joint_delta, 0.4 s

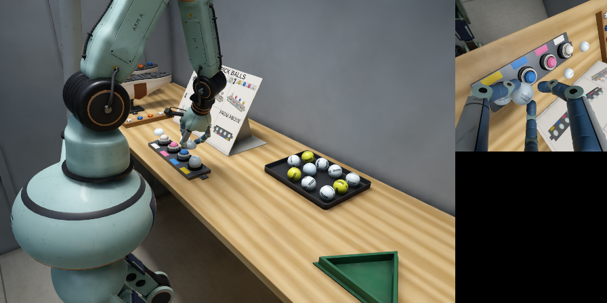R joints -17 21 141 67 30 -97, 236 212 98, -16 47 -87, 67 70 25, 35, tips 0 -28 146, 18 11 144, -24 14 146. Torso joints 286. Base. Camera -10 -802 585, 32 83 -46, 94 -35 0

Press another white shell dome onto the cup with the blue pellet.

R477513498532492483485t500505499i500500500m503494499 B500500500
